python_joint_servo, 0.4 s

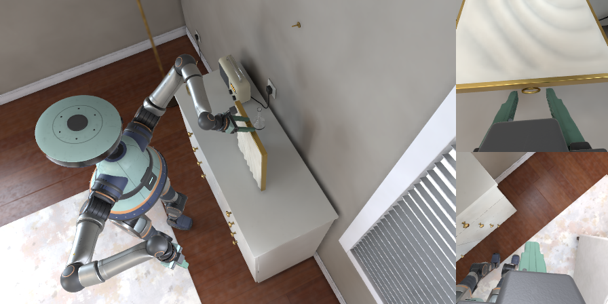R joints 139 58 -123 108 -74 82 -136, 446 -290 307, 25 1 -97, 0 -100 -1, 0. L joints 146 42 -126 111 -102 93 100, 495 321 400, 55 54 -63, -70 71 0, 45. Torso joints 434. Camera 785 -462 1710, -22 42 -88, 94 35 -7
right.servo_j([2.431, 1.014, -2.139, 1.883, -1.285, 1.438, -2.375])
right.gripper.move(0.000)
left.servo_j([2.545, 0.736, -2.195, 1.939, -1.774, 1.615, 1.745])
left.gripper.move(0.045)
torso.move(0.434)

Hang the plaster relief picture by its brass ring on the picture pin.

right.gripper.move(0.001)
left.servo_j([2.480, 0.578, -2.374, 2.210, -2.243, 1.801, 2.175])
